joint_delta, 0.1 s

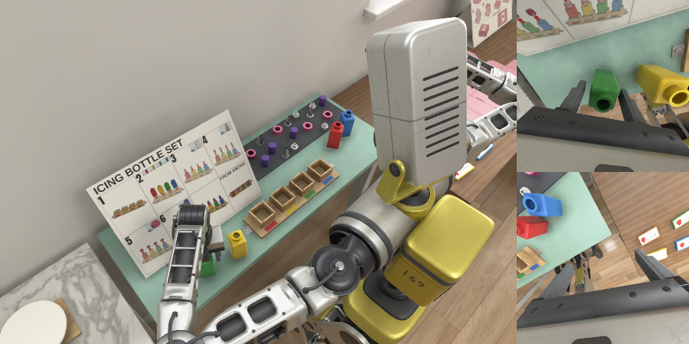R joints 89 109 -72 126 -79 104 -142, 240 -440 178, 0 0 -100, -34 -94 0, 110. L joints 100 80 -107 125 87 -83 15, 338 322 71, 1 0 -100, -52 -86 -1, 60. Torso joints 414. Base. Camera -37 497 947, 43 -43 -79, -70 -71 0

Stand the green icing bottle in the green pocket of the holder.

L501500501500501498495460 B500500500
